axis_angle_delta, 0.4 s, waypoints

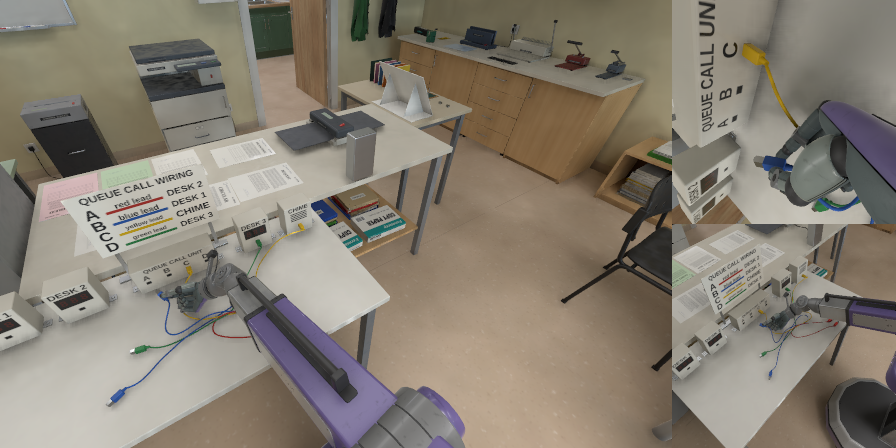R 745 195 73, 41 91 4, 33 -11 -94, 0, tips 15 37 121, 16 59 122, 7 33 70, -8 29 64, -17 31 56. Base. Camera 23 121 828, 60 -45 -66, -60 -80 0

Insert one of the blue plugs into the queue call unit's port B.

position: 4.3 -2.3 -1.3; rotation: 0.34 0.63 -0.70 26.6; gripper: 0.1; thumb: 0.2 1.8 -0.8; index: 0.3 -1.8 -0.7; middle: 0.0 0.0 0.0; ring: 0.0 0.0 -0.1; little: 0.0 0.0 0.1
